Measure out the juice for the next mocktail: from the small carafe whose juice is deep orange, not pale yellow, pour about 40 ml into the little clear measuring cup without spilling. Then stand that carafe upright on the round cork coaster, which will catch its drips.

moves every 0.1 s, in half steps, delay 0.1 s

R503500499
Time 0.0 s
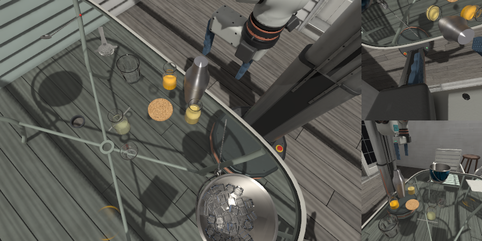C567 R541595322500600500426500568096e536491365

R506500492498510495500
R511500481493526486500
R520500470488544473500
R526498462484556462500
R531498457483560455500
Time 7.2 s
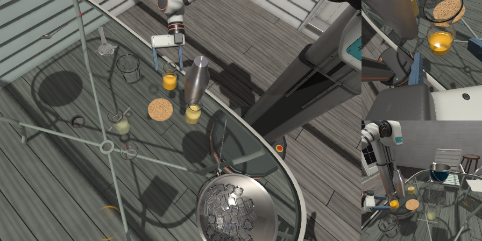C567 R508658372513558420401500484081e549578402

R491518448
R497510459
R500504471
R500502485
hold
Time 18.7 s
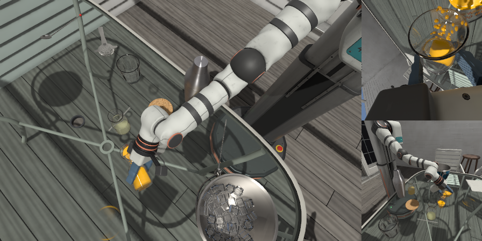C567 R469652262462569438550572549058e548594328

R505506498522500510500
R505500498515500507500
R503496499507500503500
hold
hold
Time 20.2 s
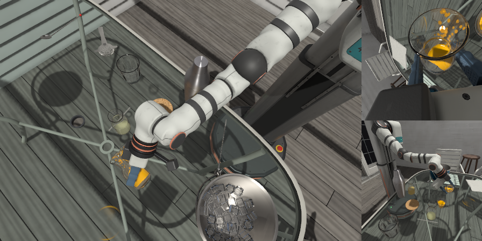C567 R472639261471574439495562578058e548593327

R510464531503448517500
R511468538501448518500
R511474547497448516500
R514476557494448517500
R517480565492448518500
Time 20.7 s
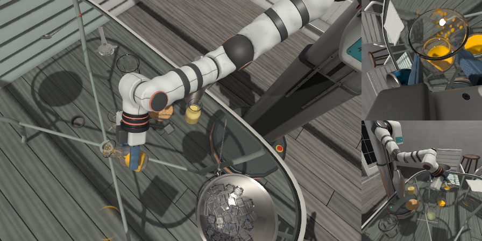C567 R474631271492571430449557564058e542593337

R520486573489450519500
R524490582486452520500
R530496588484452521500
R533506596485452524500
R537516601484454526500
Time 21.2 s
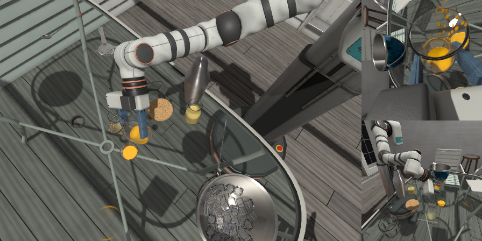C567 R480629293514563423416548524058e538593358

R541528602483458527500
R544538601485464528500
R543550594489468528500
R542562585491470529500
R537572574490476531500
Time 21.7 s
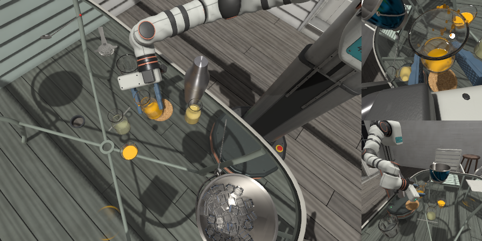C567 R492640320526558423404523485058e540589381

R531574562491482529500
R524562544494488523500
R515544525496494518500
R508524510498498510500
hold
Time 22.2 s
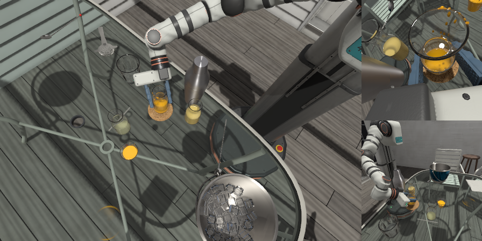C567 R498656332523558422404500472058e545591386

hold
hold
hold
hold
R501496498
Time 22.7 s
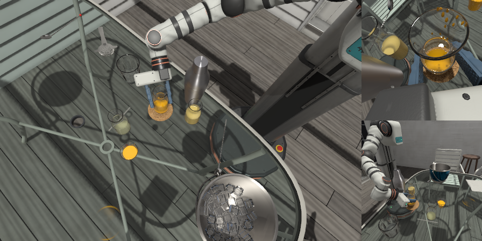C567 R498657332522558422404500472058e545591386

hold
R501498498
hold
hold
R502510501
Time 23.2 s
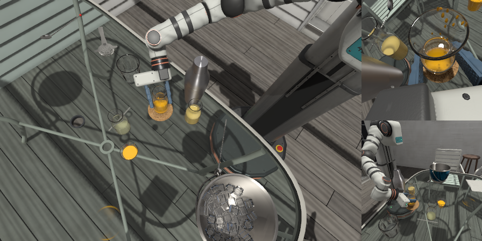C567 R498656332522558422404500472058e545592386

R501520503501500503500
R499518502
R502512501
hold
hold
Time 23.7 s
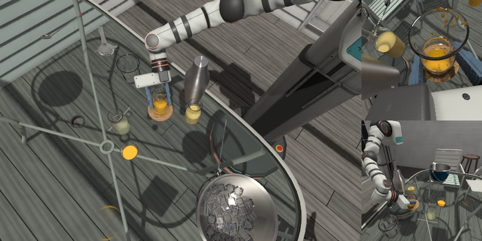C567 R497660333522558422404499472058e545593382

R503504499501498498526
hold
hold
hold
R504496502
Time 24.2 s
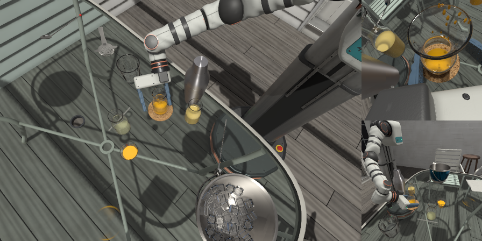C567 R497661333523558422404499472084e544594381

R509490509
R512482517
R504468530503500499500
R494456546
R487454558
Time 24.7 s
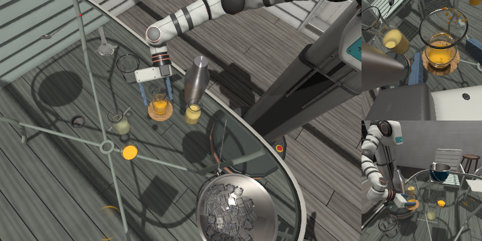C567 R498656338523559423404500472084e545590387

R483456561
R485464552499500497500
R491474540
R497486521
hold
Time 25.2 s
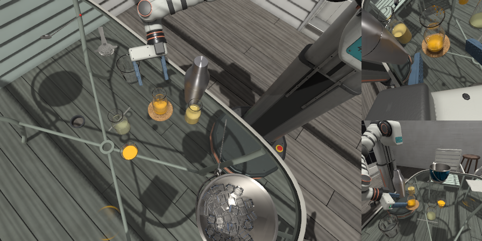C567 R494646352523559423404501472084e542582392

hold
hold
hold
hold
hold
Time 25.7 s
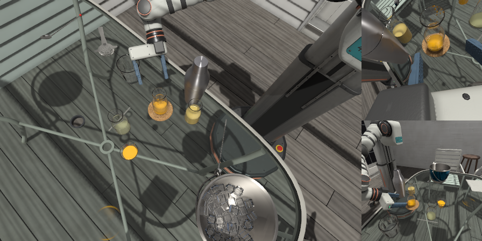C567 R494646352524559423404501472084e542581392

hold
hold
hold
hold
hold
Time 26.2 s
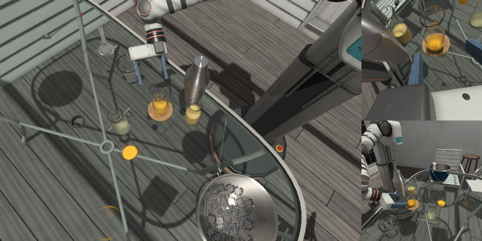C567 R494646352524559423404501472084e542581392

hold
hold
hold
hold
hold
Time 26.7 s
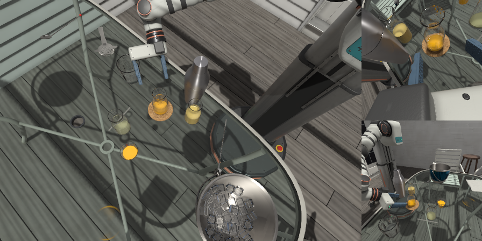C567 R494646352524559423404501472084e542581392

hold
hold
hold
hold
hold
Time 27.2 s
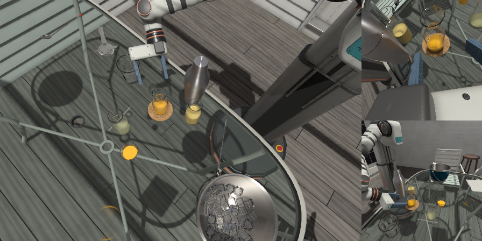C567 R494646352524559423404501472084e542581392

done
